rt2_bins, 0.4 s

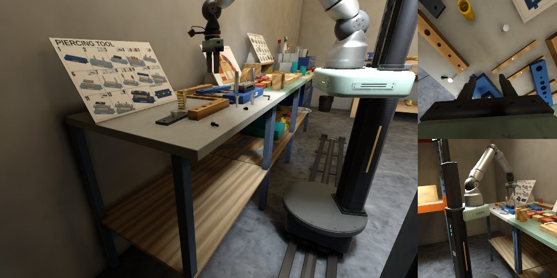R 590 115 961, 0 0 -100, 59 -81 0, 53. Base. Camera 429 1035 1020, 18 -91 -38, -98 -19 -3

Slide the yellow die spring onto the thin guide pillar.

0 179 190 117 128 128 126 132 128 128 128
